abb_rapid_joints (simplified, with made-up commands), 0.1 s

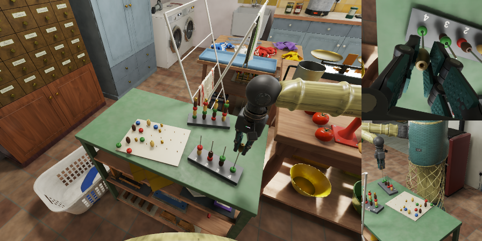R joints 108 61 76 133 98 86 -76, 533 -221 191, 0 0 -100, 54 84 0, 17. Torso joints 626. Base. Head 0 43. Camera 134 -1 680, 74 0 -68, 0 -100 0
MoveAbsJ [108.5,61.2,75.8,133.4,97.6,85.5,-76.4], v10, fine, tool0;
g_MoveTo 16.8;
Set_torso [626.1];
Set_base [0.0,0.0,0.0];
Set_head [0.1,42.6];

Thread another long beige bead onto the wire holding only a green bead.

MoveAbsJ [108.1,61.1,75.5,133.7,97.2,85.1,-76.0], v40, fine, tool0;
g_MoveTo 13.6;
